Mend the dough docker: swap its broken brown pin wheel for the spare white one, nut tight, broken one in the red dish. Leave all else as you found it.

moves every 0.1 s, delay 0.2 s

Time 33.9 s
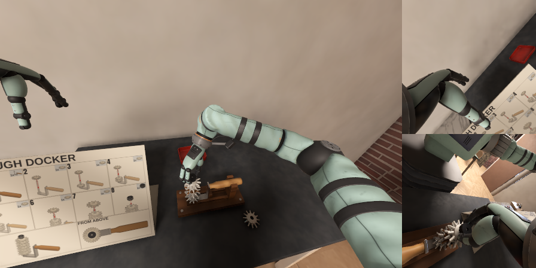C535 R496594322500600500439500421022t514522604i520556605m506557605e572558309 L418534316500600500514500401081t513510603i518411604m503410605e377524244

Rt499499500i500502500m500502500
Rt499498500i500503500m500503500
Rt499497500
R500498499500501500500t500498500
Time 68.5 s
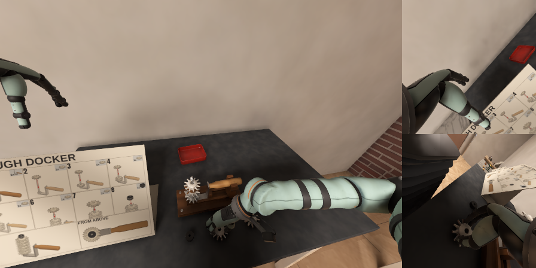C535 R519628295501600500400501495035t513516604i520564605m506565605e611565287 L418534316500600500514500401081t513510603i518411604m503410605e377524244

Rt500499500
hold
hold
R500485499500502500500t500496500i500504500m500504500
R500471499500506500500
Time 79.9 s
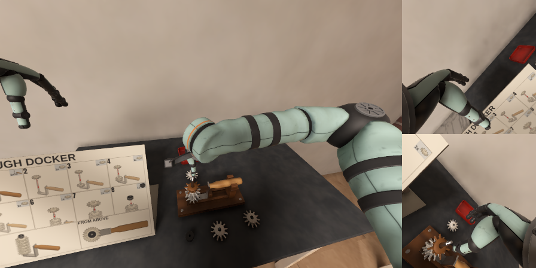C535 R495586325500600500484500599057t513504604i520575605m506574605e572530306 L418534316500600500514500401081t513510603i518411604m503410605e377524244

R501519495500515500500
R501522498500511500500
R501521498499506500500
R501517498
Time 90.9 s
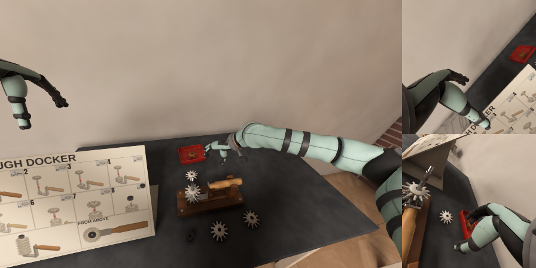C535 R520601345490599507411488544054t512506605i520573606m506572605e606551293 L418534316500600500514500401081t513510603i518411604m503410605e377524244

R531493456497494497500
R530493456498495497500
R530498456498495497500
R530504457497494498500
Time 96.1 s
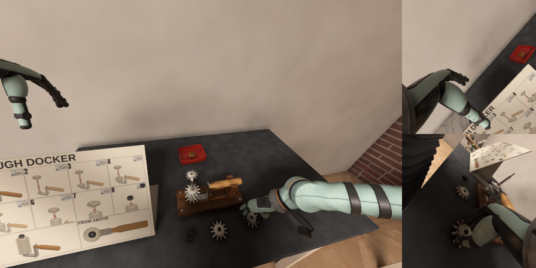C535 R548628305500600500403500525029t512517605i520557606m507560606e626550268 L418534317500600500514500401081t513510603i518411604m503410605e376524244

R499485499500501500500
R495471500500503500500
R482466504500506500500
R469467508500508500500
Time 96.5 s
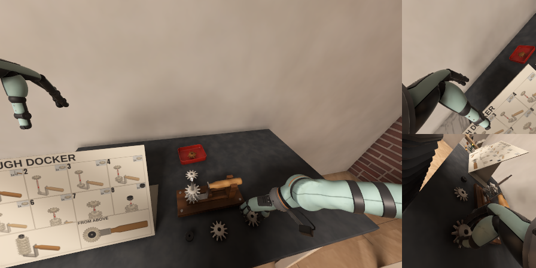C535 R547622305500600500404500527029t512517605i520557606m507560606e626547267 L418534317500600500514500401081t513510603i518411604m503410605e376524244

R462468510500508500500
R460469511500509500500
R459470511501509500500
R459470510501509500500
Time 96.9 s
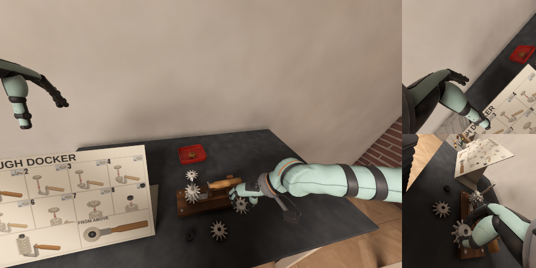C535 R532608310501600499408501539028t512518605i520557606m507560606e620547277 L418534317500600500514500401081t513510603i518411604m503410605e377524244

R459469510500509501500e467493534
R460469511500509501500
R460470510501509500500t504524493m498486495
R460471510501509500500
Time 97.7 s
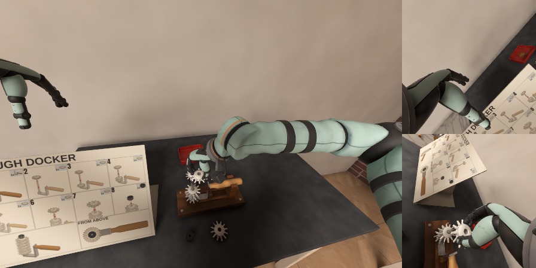C535 R496584320501600499421501562028t513517605i520557606m507560606e589539302 L418534316500600500514500401081t513510603i518411604m503410605e377524244

R499508500501502501500
hold
hold
hold
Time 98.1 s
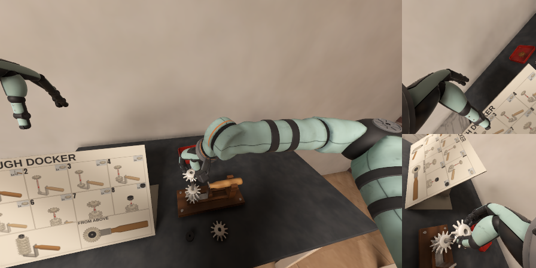C535 R494587321500600500424500564028t513517605i520557606m507560606e586540303 L418534316500600500514500401081t513510603i518411604m503410605e377524244

hold
hold
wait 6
R503501500
R503504501
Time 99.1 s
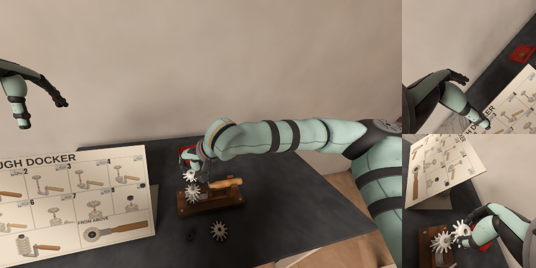C535 R494587321500600500423500564028t513517605i520557606m507560606e587540304 L418534316500600500514500401081t513510603i518411604m503410605e377524244

R502508500
R501510499
R501510499
R501509499
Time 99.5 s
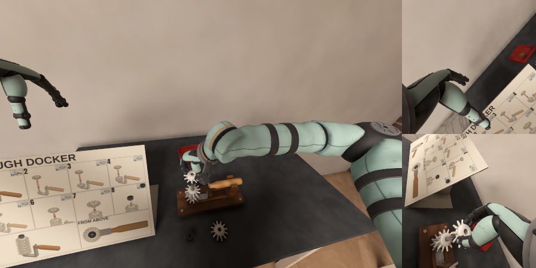C535 R495591321500600500423500564028t513517605i520557606m507560606e587543304 L418534316500600500514500401081t513510603i518411604m503410605e377524244

hold
R501500499t502525492
hold
hold
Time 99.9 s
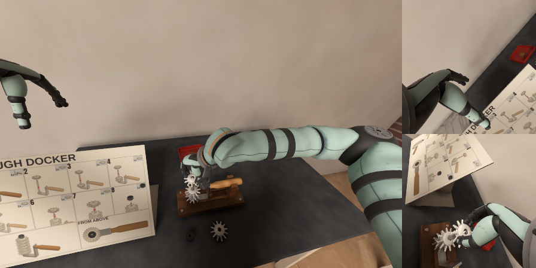C535 R495594321500600500423500564028t513517605i520557606m507560606e587544304 L418534316500600500514500401081t513510603i518411604m503410605e377524244

R501504499
R501510499
R500514499499500501500
R500517499
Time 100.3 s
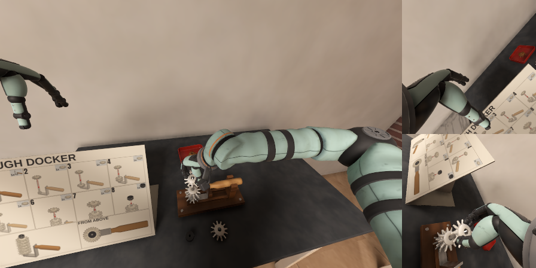C535 R495596322500600500423500564028t513518605i520557606m507560606e587546304 L418534316500600500514500401081t513510603i518411604m503410605e377524244

R501517499
R500516498
R500512498
R501507499t501519496i499491498m498490497
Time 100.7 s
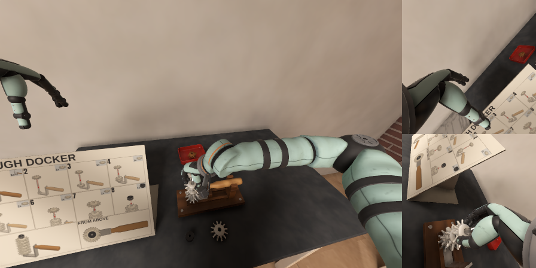C535 R494604321500600499423500564028t513518605i520557606m507560606e587552304 L418534316500600500514500401081t513510603i518411604m503410605e377524244

R501502499t500506499i500497499m499496499
Rt500499500i500501500m500501500
Rt500498500i500501500
Rt500498500i500502500m500502500
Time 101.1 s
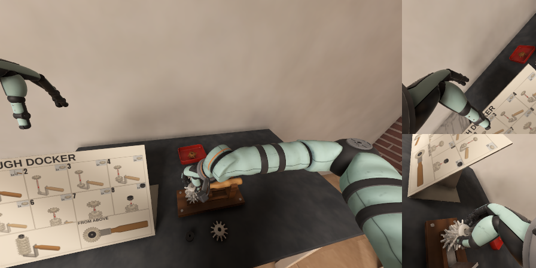C535 R495606321500600499423500564030t513517605i519558606m506560606e587553305 L418534316500600500514500401081t513510603i518411604m503410605e377524244

Rt500498500i500503500m500503500
Rt500495500i500508500m500506500
Rt501491500i500510500m500510499
Rt500493500m499506499
Rt500498500i500504500
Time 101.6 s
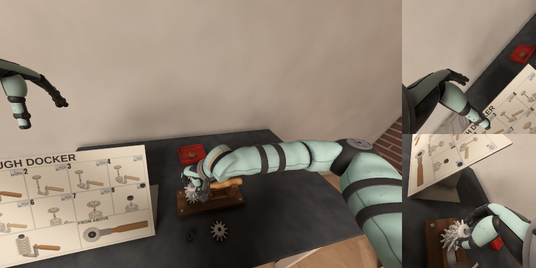C535 R495606321500600499423500564042t512512605i519565606m506567606e587553304 L418534316500600500514500401081t513510603i518411604m503410605e377524244

Rm499499500
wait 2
R500485499t500497500i501504500m500504500
R500469499
R501459499500498500500
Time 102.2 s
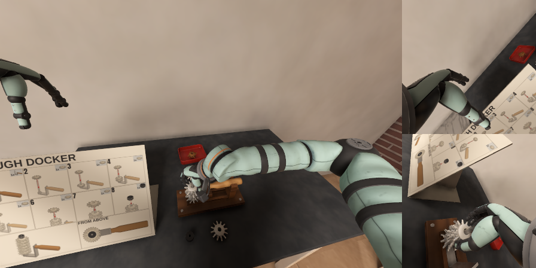C535 R495606321500600499423500564047t513509605i519569606m505569605e587552304 L418534316500600500514500401081t513510603i518411604m503410605e377524244

R501458501500495500500
R500475509500490500500
R500497518500485500500
R500512522500483500500
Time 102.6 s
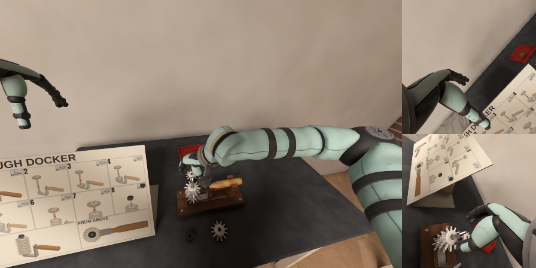C535 R495590323500600500420500560053t513507605i520573606m505573605e588543304 L418534316500600500514500401081t513510603i518411604m503410605e377524244

R500519523501482500500
R500522522501482501500
R500522521501482501500
R500521522501482500500
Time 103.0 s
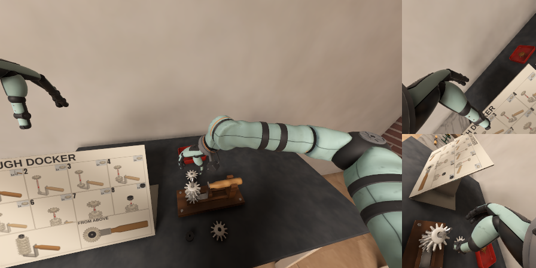C535 R494596332500600499407500536053t513507605i520573606m505573605e586552305 L418534316500600500514500401081t513510603i518411604m503410605e377524244

R500521522501483500500
R500521522501483500500
R500522522501482500500
R500524519501482500500
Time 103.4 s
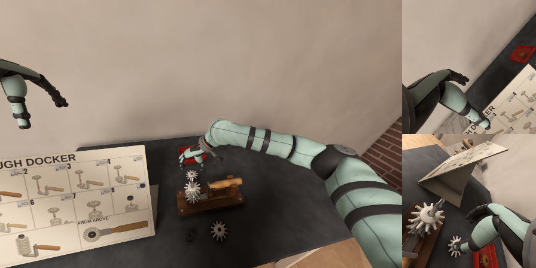C535 R494606343500600499400500510053t513507605i520573606m505573605e579562307 L418534316500600500514500401081t513510603i518411604m503410605e377524244

R500524516502483500500
R500521509502487500500
R501517502501491500500
R501509499
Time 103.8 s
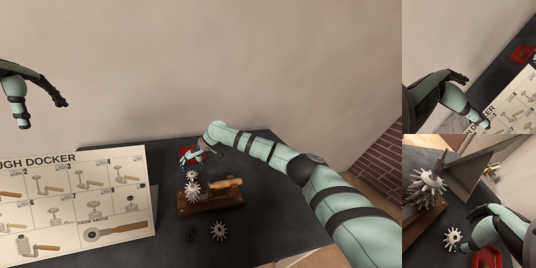C535 R494617351500600500401499483054t513507605i520573606m505573605e568571307 L418534316500600500514500401081t513510603i518411604m503410605e377524244

hold
hold
hold
hold
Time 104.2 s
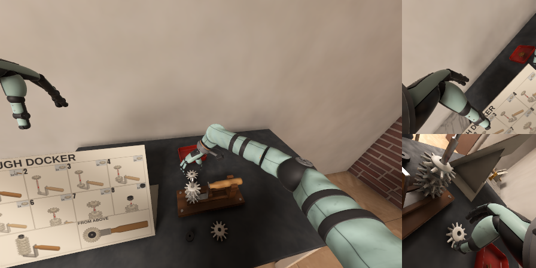C535 R494621351500600500403500478054t513507605i520573606m505573605e567572307 L418534316500600500514500401081t513510603i518411604m503410605e377524244

hold
hold
R500505499500498500500
R499511499
R500511499500499499500
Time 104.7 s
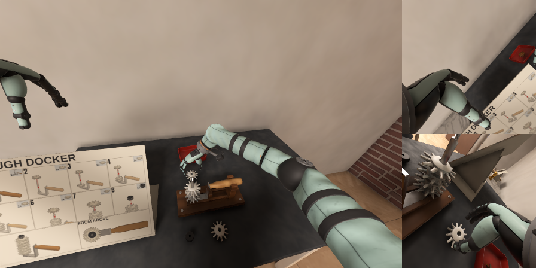C535 R493622351500600500403500476054t513507605i520573606m505573605e566573307 L418534316500600500514500401081t513510603i518411604m503410605e377524244

R501509499
R501507499501500500500
R501504499
R501501498
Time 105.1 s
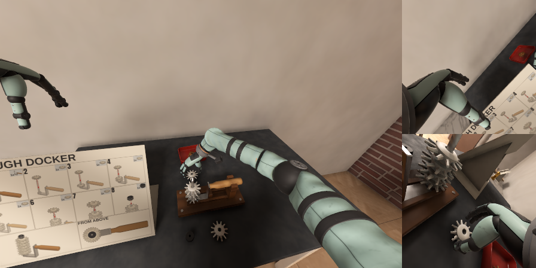C535 R493627351501600500403501476054t513507605i520573606m505573605e564575307 L418534316500600500514500401081t513510603i518411604m503410605e377524244

hold
R501499499
Rt500502500i500499500m500497500
Rt500508500i500493500m500492500
Rt500511500i500490500m500488500
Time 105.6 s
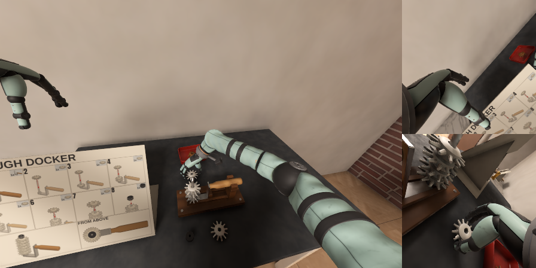C535 R493628351501600500403501476053t513507605i520573606m505572605e564576306 L418534316500600500514500401081t513510603i518411604m503410605e377524244

Rt500511500i500489500m500488500
Rt500510500i500488500m500489500
Rt500504500i500493500m500494500
Rt500505499i499500499m500494499
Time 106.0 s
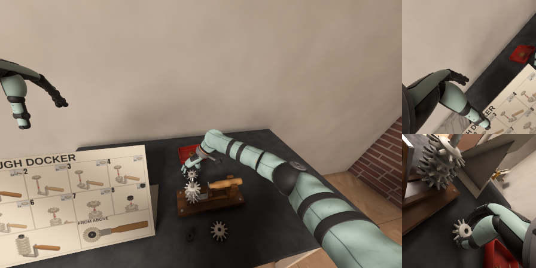C535 R493628351500600500403501476032t513516605i520561606m506561606e564576307 L418534316500600500514500401081t513510603i518411604m503410605e377524244

Ri499496498m500496498
Rt501514497i499492498m499492497
Rt502522494i499488498m499489496
Rt502523493m499488495
Rt502523493i499488497m499487495
Rt501523493
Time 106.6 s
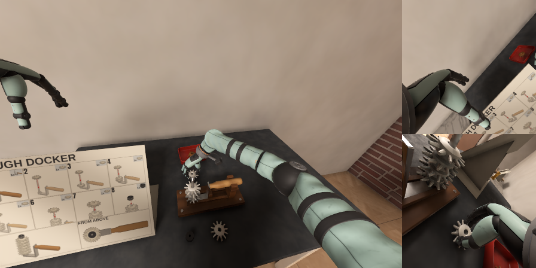C535 R493628351501600500403501476029t513517605i520558605m506560606e564576307 L418534316500600500514500401081t513510603i518411604m503410605e377524244

hold
hold
R501487499500503500500
R501475498500507500500
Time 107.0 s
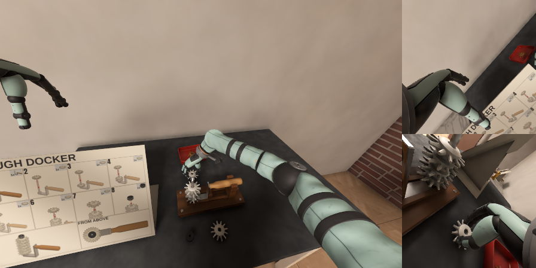C535 R493628351501600500403501476029t513517604i519558606m506560606e564576307 L418534316500600500514500401081t513510603i518411604m503410605e377524244

R501470497500511500500
R501469497500515501500e517480502
R501469495500517501500
R501469493500517500500
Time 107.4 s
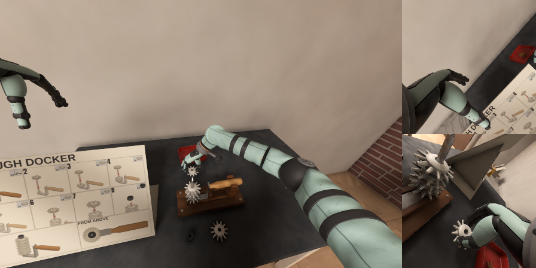C535 R493618351501600500401501489029t513517604i519558606m506560606e571569307 L418534316500600500514500401081t513510603i518411604m503410605e377524243

R501471491499517500500
R501472489499517501500
R502472487500517501500
R502473485500517500500
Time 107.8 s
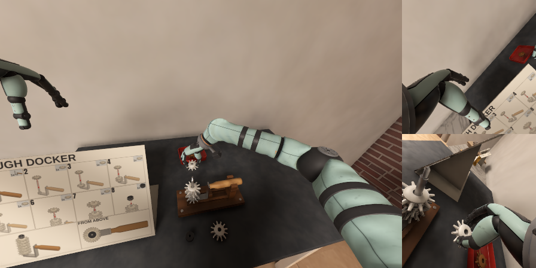C535 R493605348500600500401500516029t513517604i519558606m506560606e579559307 L418534316500600500514500401081t513510603i518411604m503410605e377524244

R501475481499517500500
R501477479499517500500
R502480477500517500500i499487496m499486495
R502482475500517500500
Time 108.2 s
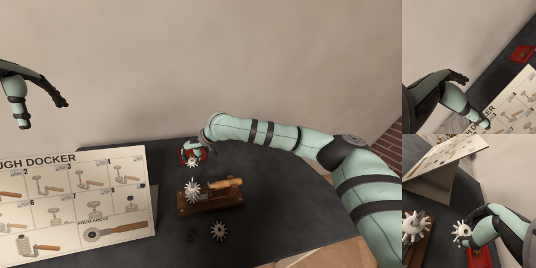C535 R493594341500600500409500541029t513517604i519558606m506560606e584547305 L418534316500600500514500401081t513510603i518411604m503410605e377524244

R502482475499517500500
R501483475499518500500
R501486474499518500500
R502490475499516500500
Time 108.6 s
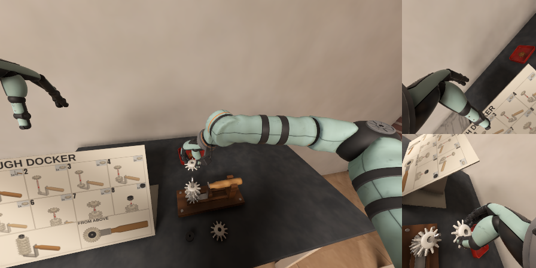C535 R494587331500600501423500564029t512517604i519558605m506560606e585538303 L418534316500600500514500401081t513510603i518411604m503410605e377524244

R502500482500513500500
R501509491500510500500
R500508496499505500500
hold
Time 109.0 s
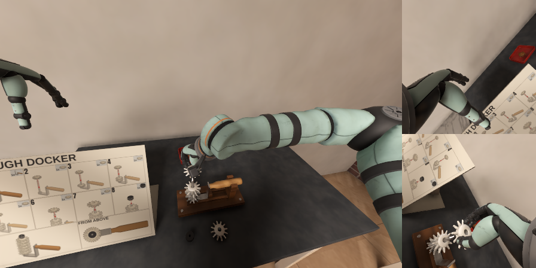C535 R494585322500600501440499580029t512517604i519558605m506560606e583533304 L418534317500600500514500401081t513510603i518411604m503410605e377524244

R501499499
hold
hold
hold
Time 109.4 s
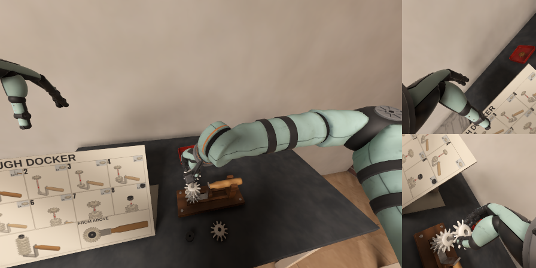C535 R494587321500600500442500581029t512517604i519558605m506560606e583533303 L418534316500600500514500401081t513510603i518411604m503410605e377524244

hold
hold
R501501500
R501505500t503524493
R500508500
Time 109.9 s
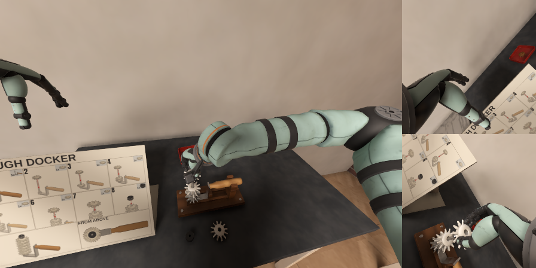C535 R494588322500600500442500581029t512517604i519558605m506560606e583534304 L418534316500600500514500401081t513510603i518411604m503410605e377524244

R500510499
R501510499
R501509499
R501504499
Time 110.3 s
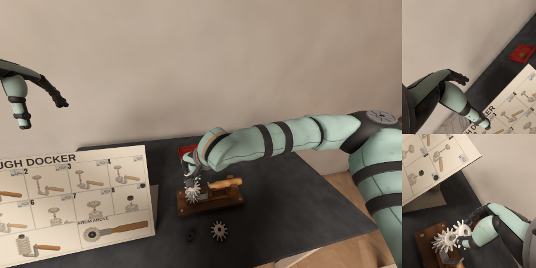C535 R494592322500600500442500581029t513517604i519557605m506559606e582537305 L418534316500600500514500401081t513510603i518411604m503410605e377524244

R501500499
hold
hold
R501504499500501500500
R501509499
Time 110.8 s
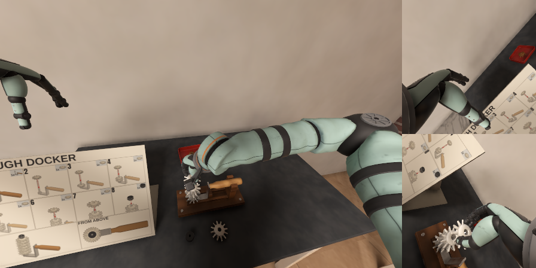C535 R494594322500600500442500581029t513517604i519557605m506559606e582538305 L418534316500600500514500401081t513510603i518411604m503410605e377524244

R501513499
R501514499501500500500
R501512499
R501507499t501518496i500490498m499490497
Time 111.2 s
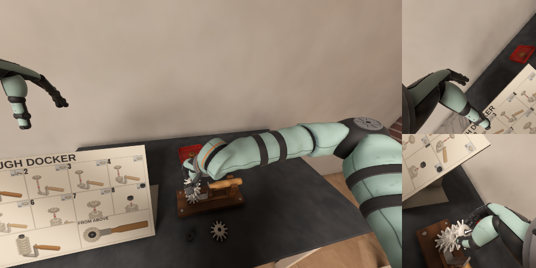C535 R494600322500600500442500582029t513517604i519557605m506559606e582542306 L418534316500600500514500401081t513510603i518411604m503410605e377524244

Rt500506499i500497499m500497499
R501499499t500499500i500501500m500501500
R501499499t500498500i500502500m500502500
Rt500498500i500502500m500502500
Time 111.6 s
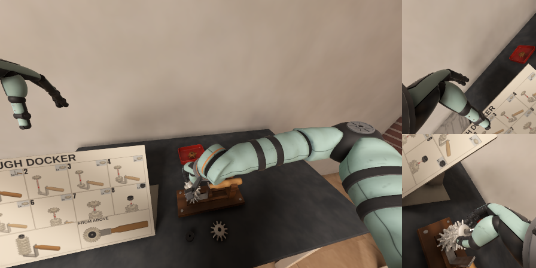C535 R494602322500600500443500582030t513516605i519558605m506560606e582543306 L418534316500600500514500401081t513510603i518411604m503410605e377524244

Rt500497500i500503500m500503500
Rt500494500i500507500m500506500
Rt500492500i500509500m499509499
Rt500495500m499506499
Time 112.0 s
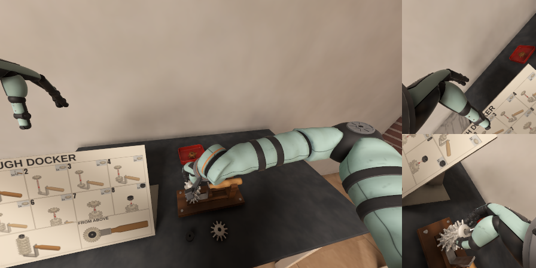C535 R494602322500600500443500582037t513513605i519561605m506563606e582543306 L418534316500600500514500401081t513510603i518411604m503410605e377524244

Rt500499500
hold
Ri501501500m500499500
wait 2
R501486499t500496500i500504500m500504500
R501472499
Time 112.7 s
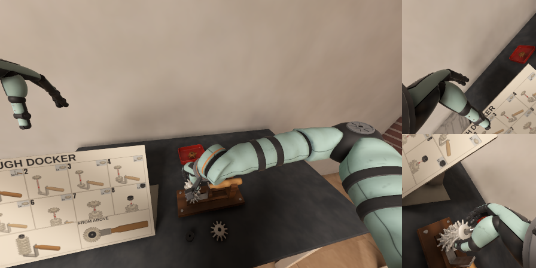C535 R494602322500600500443500582046t513510604i520569605m505569605e582543306 L418534316500600500514500401081t513510603i518411604m503410605e377524244

R501464498500497500500t500497500
R503461496500492500500
R510469490500488500500
R516483483499485500500
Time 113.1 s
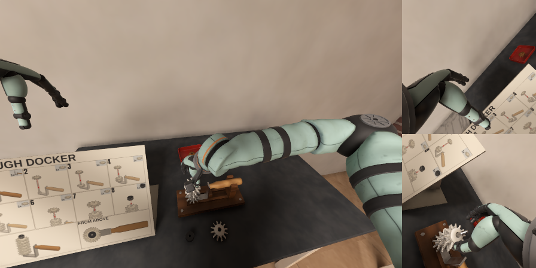C535 R495590322500600501440499580053t512506605i520572605m505572605e584535303 L418534316500600500514500401081t513510603i518411604m503410605e377524244

R520499479499484500500
R522512477500483500500
R521518477500483500500
R521520478499484500500
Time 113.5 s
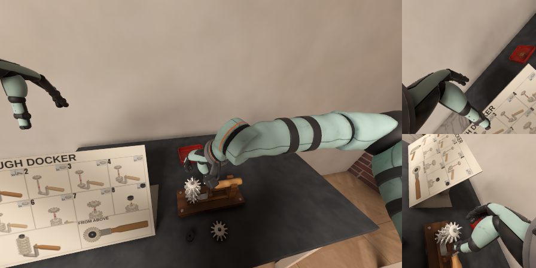C535 R501585314500600501423499564054t512506605i520573605m505573605e596536298 L418534317500600500514500401081t513510603i518411604m503410605e377524244

R521520478499483500500
R520520478499483500500
R518523479499484500500
R516525482500484500500
